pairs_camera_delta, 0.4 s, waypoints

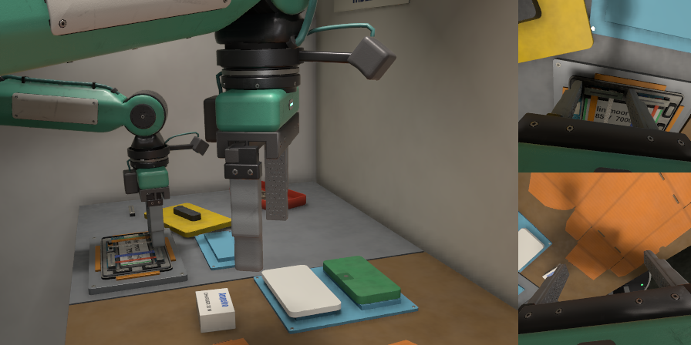R 5 48 469, 3 97 24, -21 24 -95, 110. L -179 104 947, 4 97 24, 28 22 -93, 64. Base. Camera 353, -3 -97 -24

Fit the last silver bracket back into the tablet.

R: position x=+0 y=+0 z=+0 rotation rx=+0.1 ry=+0.0 rz=-0.1 | L: position x=-1 y=-6 z=-2 rotation rx=-0.2 ry=+0.0 rz=+0.0 grip=+6 | base forward=+0 left=+0 turn_left=+0.0
